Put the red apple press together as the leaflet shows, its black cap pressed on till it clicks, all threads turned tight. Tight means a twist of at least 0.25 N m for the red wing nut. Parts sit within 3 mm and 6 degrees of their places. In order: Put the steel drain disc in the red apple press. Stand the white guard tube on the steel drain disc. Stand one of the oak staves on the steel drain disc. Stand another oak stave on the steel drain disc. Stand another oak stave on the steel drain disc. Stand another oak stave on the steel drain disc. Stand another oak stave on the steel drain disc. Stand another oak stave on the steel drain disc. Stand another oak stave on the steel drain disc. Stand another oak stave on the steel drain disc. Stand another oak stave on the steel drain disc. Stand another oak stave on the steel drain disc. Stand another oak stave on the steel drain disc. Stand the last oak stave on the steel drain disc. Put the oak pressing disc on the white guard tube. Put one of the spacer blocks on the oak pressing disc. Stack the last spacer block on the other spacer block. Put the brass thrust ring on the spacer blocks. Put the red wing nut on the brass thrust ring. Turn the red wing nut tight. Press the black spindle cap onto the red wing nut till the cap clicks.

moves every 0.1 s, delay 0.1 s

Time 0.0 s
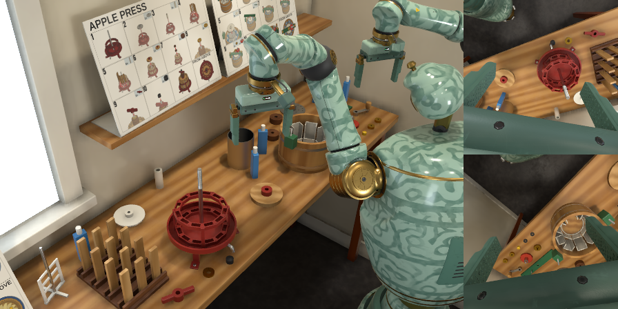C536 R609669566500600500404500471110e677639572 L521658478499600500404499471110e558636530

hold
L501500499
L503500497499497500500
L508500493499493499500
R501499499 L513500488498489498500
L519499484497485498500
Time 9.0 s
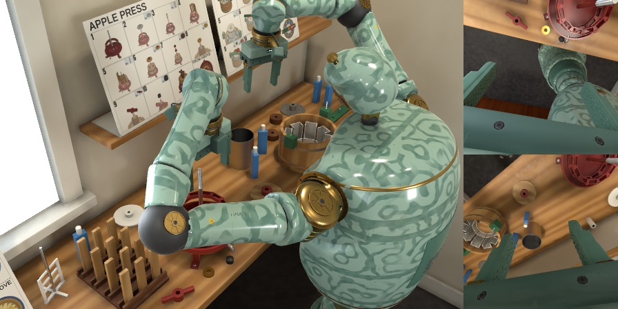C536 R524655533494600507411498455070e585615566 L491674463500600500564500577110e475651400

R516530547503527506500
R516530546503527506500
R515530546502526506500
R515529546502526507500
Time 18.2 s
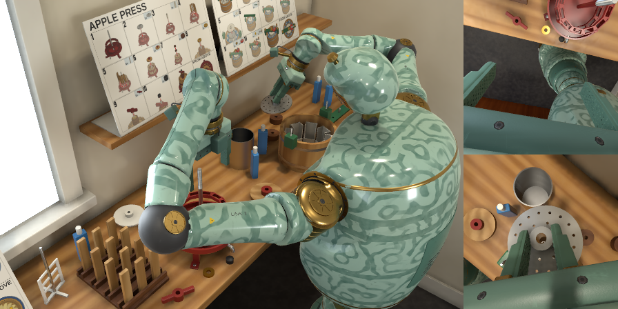C536 R537700594454589496474491596027e633662602 L491674463500600500564500577110e475651400

R479490441496483499500
R479489440496483500500
R479489441496483500500e463491500
R479489441496483500500e461492498
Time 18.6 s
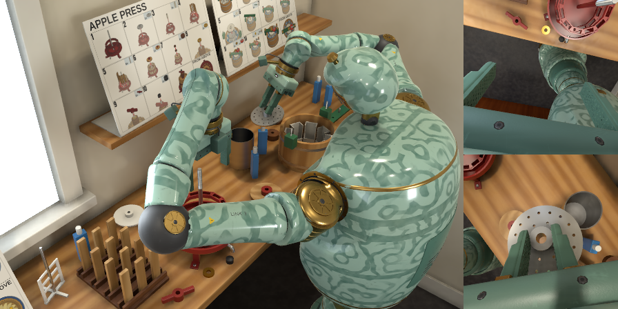C536 R529697573458589482454496589027e622660603 L491674463500600500564500577110e475651400

R479489442495483501500e460493496
R479489442495483502500e459495493
R479488442495484503500e459496491
R480489441494484503500
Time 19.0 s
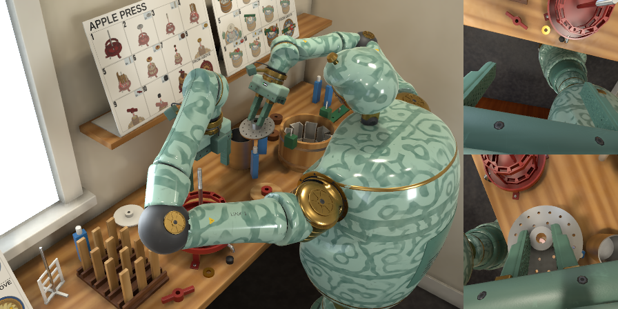C536 R520694549463587468434500575027e605657601 L491674463500600500564500577110e475651400

R480489441494484504500
R479488441494484504500
R479488442494485505500
R479488442493485505500
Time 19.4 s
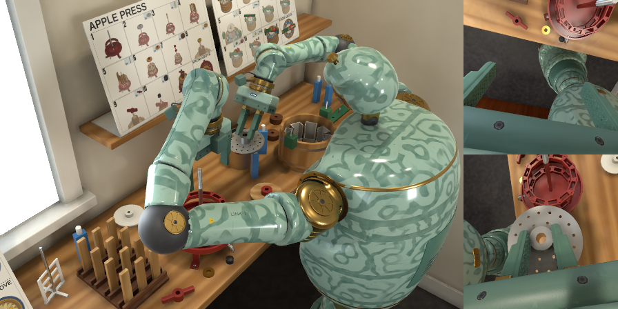C536 R511690525469583454419502559027e587656595 L491674463500600500564500577110e475651400

R480489443493486505500
R483489450494488505500
R486491460494491505500
R492494478
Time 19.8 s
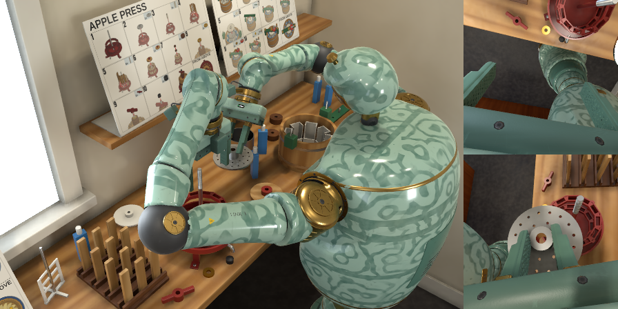C536 R504686503474577442409501542027e571658585 L491674463500600500564500577110e475651400

hold
hold
R501498500
hold
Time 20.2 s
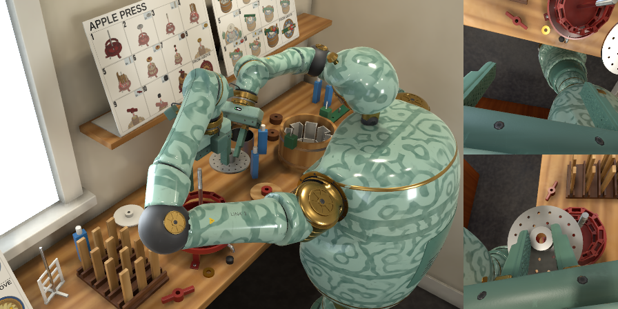C536 R502685500474575439409501540027e567659583 L491674463500600500564500577110e475651400

hold
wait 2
R502499500
hold
hold
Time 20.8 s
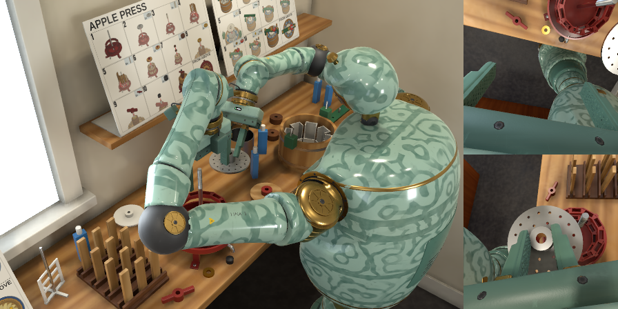C536 R502685499474575439409501540027e567659583 L491674463500600500564500577110e475651400

hold
R489501500
R477503500
R468505499
R465506500500500501500
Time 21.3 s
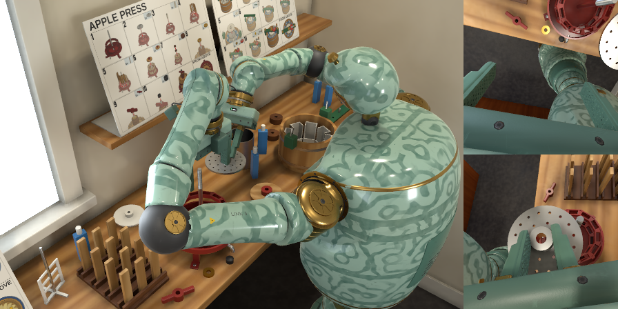C536 R498686500474575439408501540027e565660580 L491674463500600500564500577110e475651400

R467506500
R472504500
R483502500
hold
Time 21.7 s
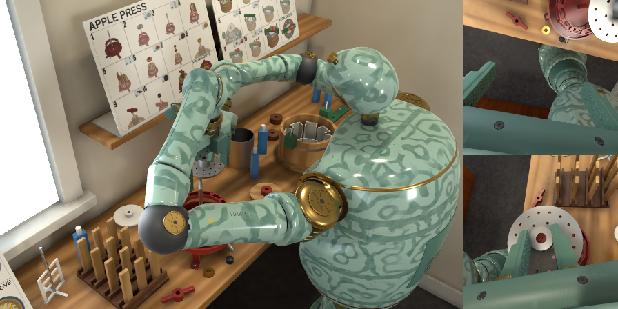C536 R484689499474575439408501540027e558661573 L491674463500600500564500577110e475651400

hold
hold
hold
hold
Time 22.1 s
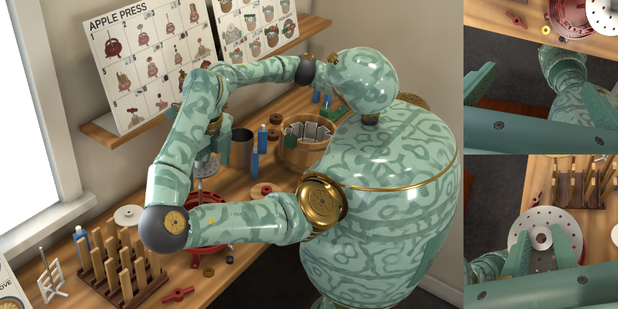C536 R483689499473575439408500540027e557662572 L491674463500600500564500577110e475651400

hold
R500502500
R500505500
R500507500
R501507500
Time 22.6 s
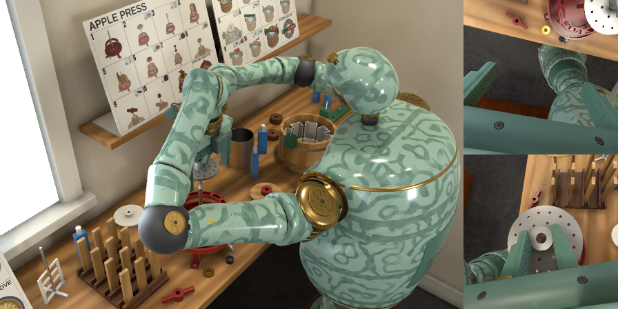C536 R483691499473575439408500540027e557662572 L491674463500600500564500577110e475651400

R501505500
hold
hold
hold
R501511499
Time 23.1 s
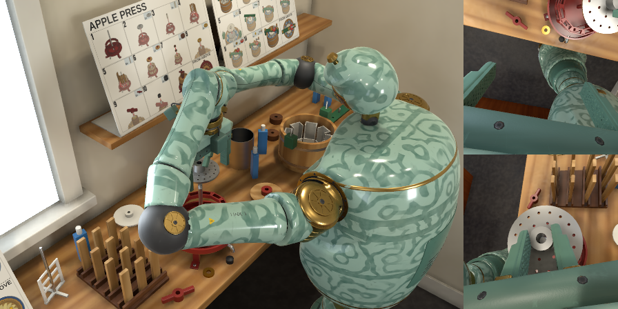C536 R483693499473575439408500540027e557664572 L491674463500600500564500577110e475651400

R501526499
R501538500
R501543500
R501546500
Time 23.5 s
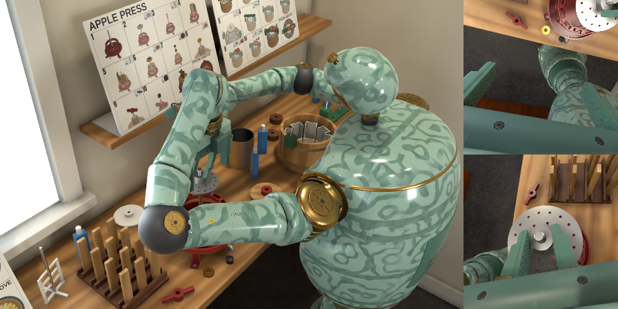C536 R482705499473575439408500540027e557669573 L491674463500600500564500577110e475651400

R501547500
R501547500
R502546500
R502543500
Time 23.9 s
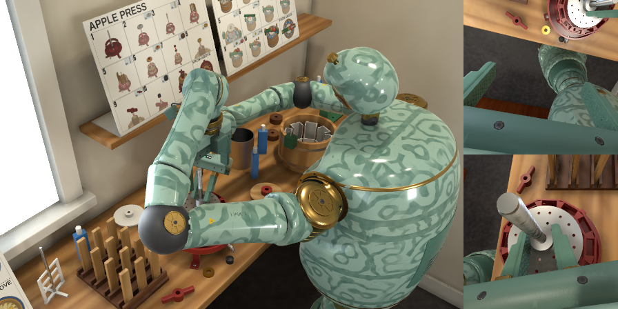C536 R482725499473575439408500540027e558681573 L491674463500600500564500577110e475651400

R501539499
R501530500
R501520500
R501510500
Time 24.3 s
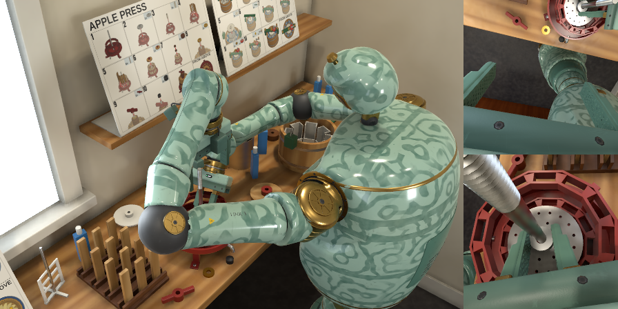C536 R482740499473575439408500540027e558690571 L491674463500600500564500577110e475651400

hold
hold
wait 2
R501499499500500500513
hold
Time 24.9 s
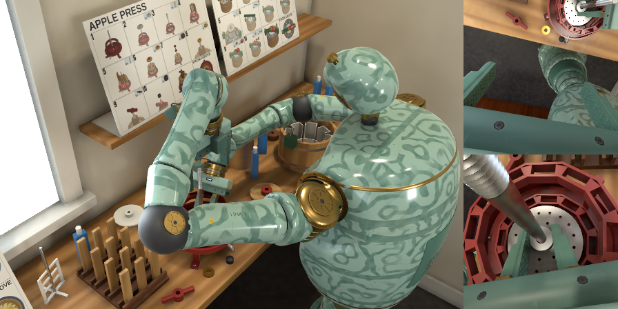C536 R482742499473575439409500540039e558692570 L491674463500600500564500577110e475651400

hold
hold
hold
hold
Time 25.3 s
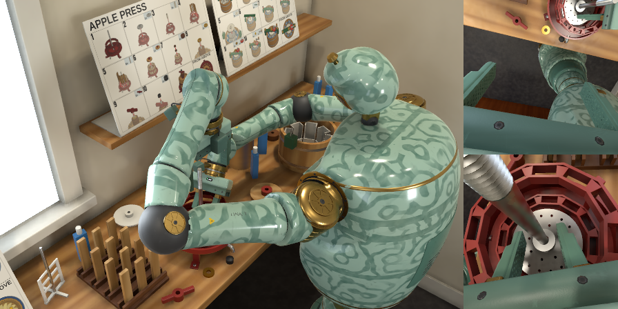C536 R483742499473575439408500540040e558692570 L491674463500600500564500577110e475651400

R501486501 L492508508504503501500
R502471505 L482517518509506503500
R506464514 L471527528514508505500
R512465525 L464533535518510507460
R520473534 L462536538519512509460
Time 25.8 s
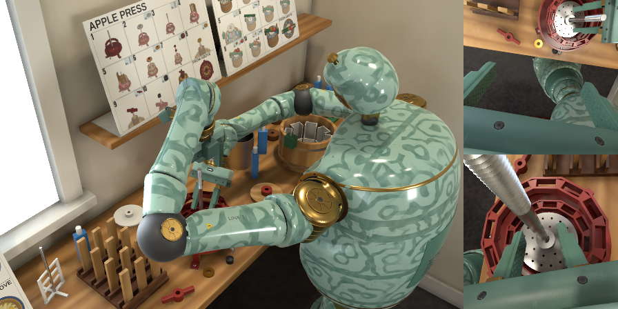C536 R484733502473575439409500540040e560687574 L484680470497599511569494572110e474656399

R527482541 L462537539519513510460
R534489547 L465539540517512510473
R538492552 L468541540516512510500
R539493554 L474543540513511510500
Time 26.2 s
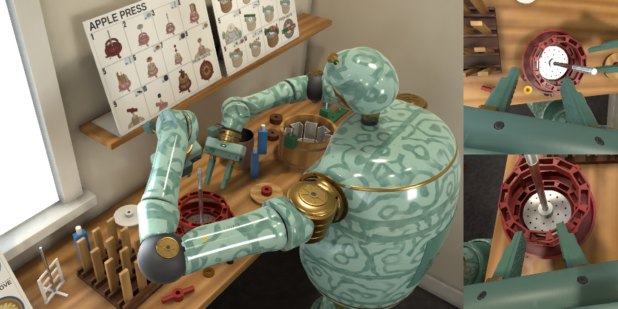C536 R496724521473575440409499541040e577681591 L467699488490592539583487554051e473669397

R540494554 L477545539511510510500
R540494553 L480547539509509509500
R538494551 L481548539509508509500e493521519
R532494544501500500500 L482548540508508509500e493523523
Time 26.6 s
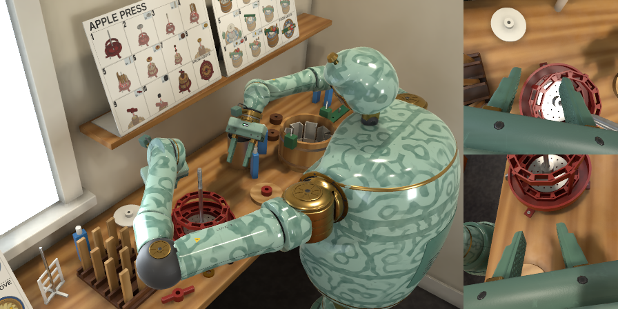C536 R510721540472575440409499541040e593680599 L459715502486584552591490541051e471676401

R525496533 L484545541508507509500e493524528
R514499518 L485541545507505508500
R505500507 L485534549506504507500
L488525552505503505500
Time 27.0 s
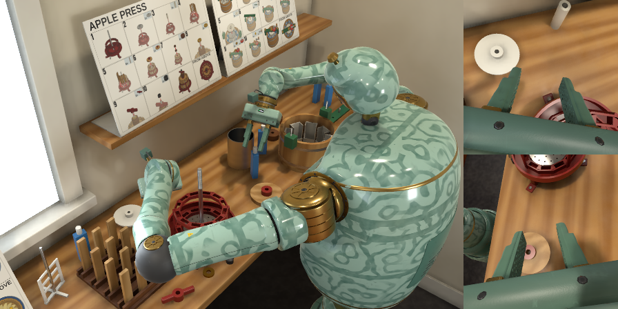C536 R520719554472575440409499541040e606678603 L452734520483577562595496531051e468685413

L491516554
L494508553502501502500
L495503551
L496501544
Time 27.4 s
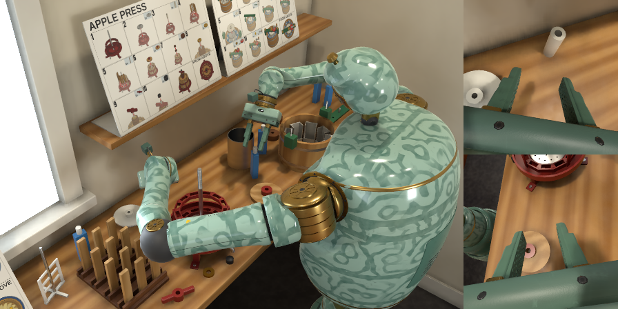C536 R520720555472575440409499541040e606678603 L448742542482573566596499528051e467692434

L496500536501499501500
L498500521
L500499508
hold
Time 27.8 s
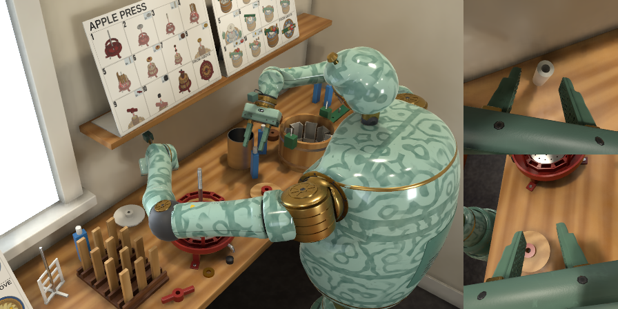C536 R520720555472575440409499541040e606678603 L447743557481572566596499528051e469694449

L500499500
hold
hold
hold
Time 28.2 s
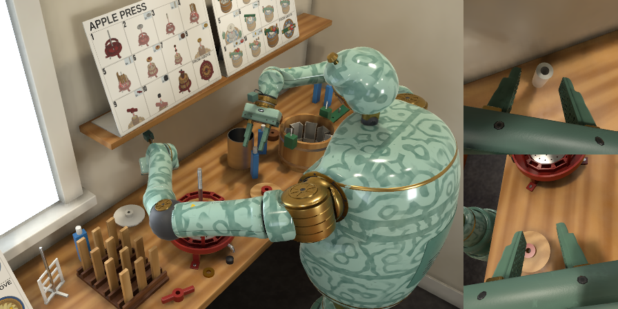C536 R520720555472575440409499541040e606678603 L447743557481572566596500528051e469694449

hold
L500499499
hold
hold
L500500499
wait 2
L502507505
L503515511
L501519515
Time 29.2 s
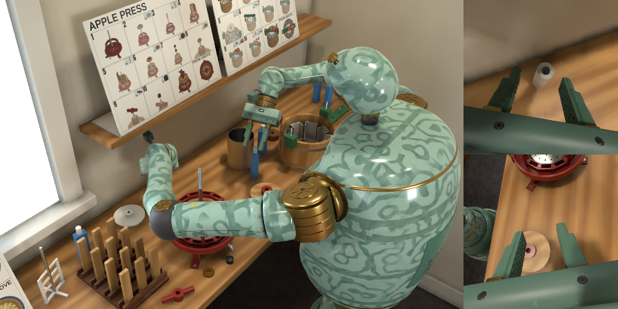C536 R520720555472575440409499541040e606678603 L446744557481572566596499528051e470694450

L497516515
L498510509
L500503503
L500500500501500501500
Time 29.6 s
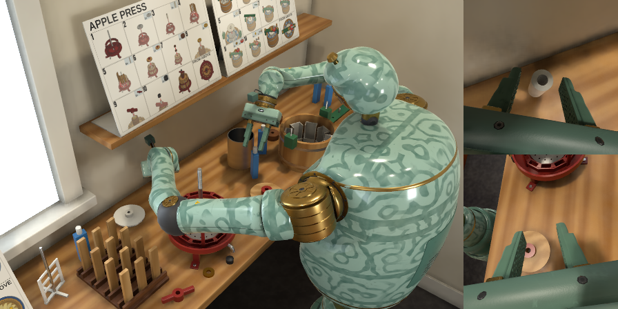C536 R520720555472575440409499541040e606678603 L446751563481572566596499528051e473698456

hold
hold
hold
hold
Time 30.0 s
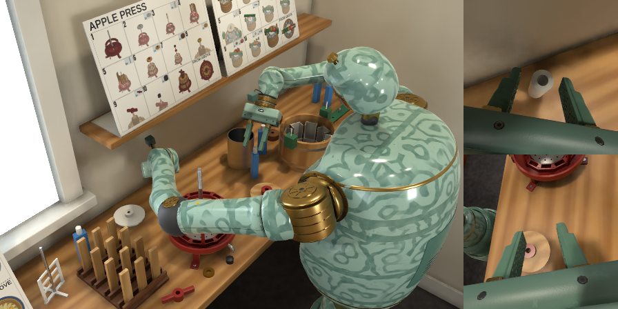C536 R520720555472575440409499541040e606678603 L446751563481572567596500528051e473698456

L501499499500500500460
L501499500500500500460
L500499500500500500460
L500499500500500500490
L500499499500500500490
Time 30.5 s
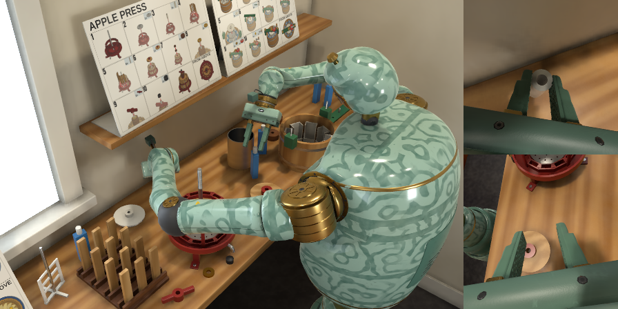C536 R520720555472575440409499541040e606678603 L446751563481572567596500528024e473698456

L500499499500500500490
hold
L501499500
hold
hold
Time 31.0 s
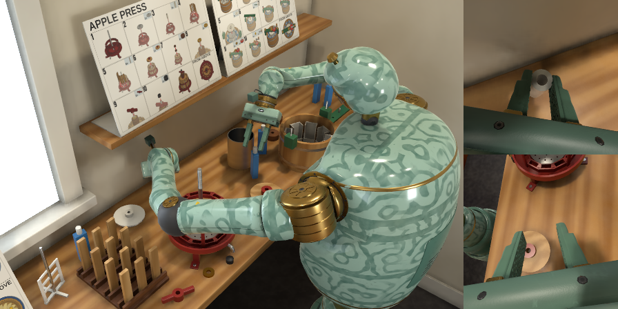C536 R520720555472575440409499541040e606678603 L446751563481572567596500528024e473698456

hold
L501488497
L503478492500501500500
L507478479499502501500
L511486466499504501500
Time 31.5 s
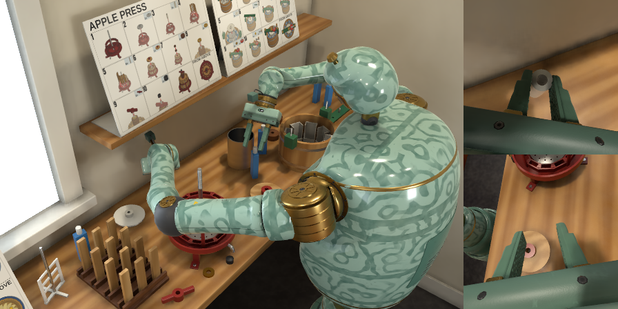C536 R520720555472575440409499541040e606678603 L447745561481572567596500527024e471696454

L513491456498505501500e489490455
L513493452498505500500e492489453
L511494455498504500500
L508492460498504500500
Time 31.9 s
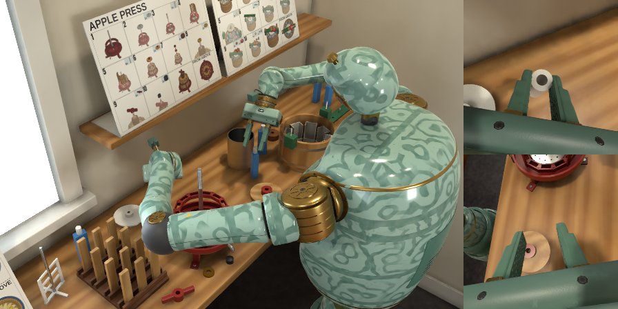C536 R520719555472575440409499541040e606678603 L452741543483573567598503521024e467692437

R501500500 L508483461496508500500
L509472461495513500500
L511460466495518500500
L512452472495522499500
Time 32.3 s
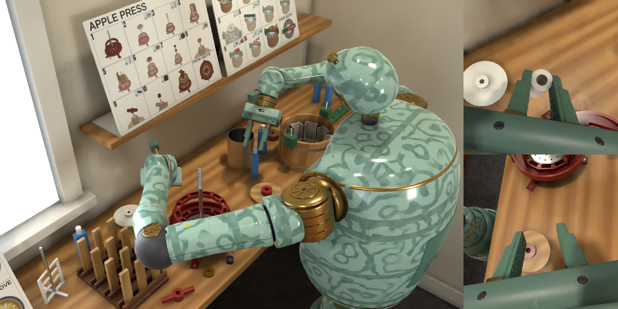C536 R520720555472575440409499541040e606678603 L455732527492576564600504508024e467685421

L513446477496526498500
L513443480497527497500
L514442481500527497500
L513442481502527497500
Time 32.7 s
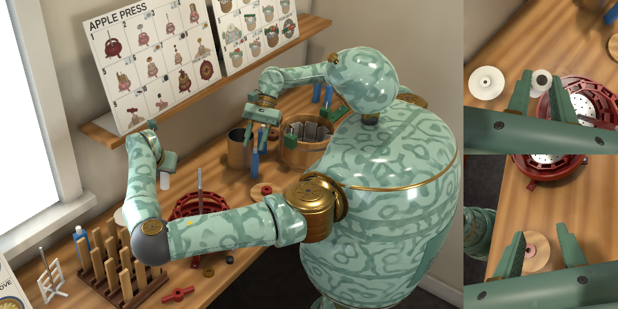C536 R520720555472575440409499541040e606678603 L460710518516579560596502473024e467675414

L513441481503527496500
L513442482504526496500
L511449484505523496500
L509460487505517496500
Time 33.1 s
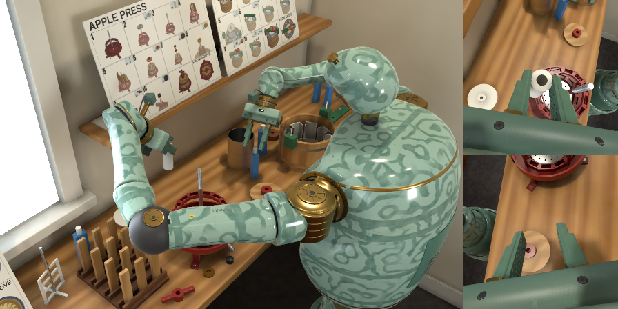C536 R520720555472575440409499541040e606678603 L465687510540575553580500440024e467667414

L506476493503510497500
hold
L501498500
hold
